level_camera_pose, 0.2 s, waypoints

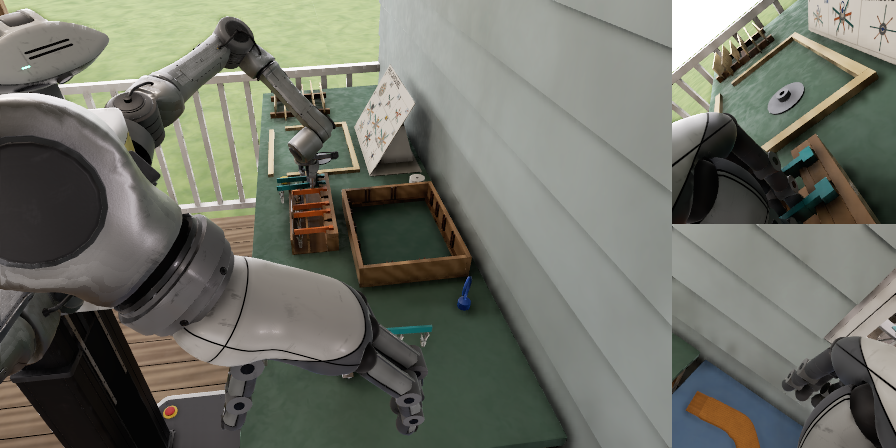R -27 305 197, 0 100 0, 100 0 10, 104, tips 9 -10 133, 25 112 135, 7 113 135, -11 113 131. L -109 780 1289, -1 100 7, 11 7 -99, 4, tips 17 -39 135, 26 -60 137, 7 -60 136, -11 -43 71. Base. Camera 852, -2 59 80, 100 4 0
R493576299500600500600500510104t500500500i500500500m500500500r500500500 L473695572499600507511507401004t500500500i500500500m500500500r500500500 B500500500

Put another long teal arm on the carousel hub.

L473695572499600507511507401000t501496500i500503499m500504500
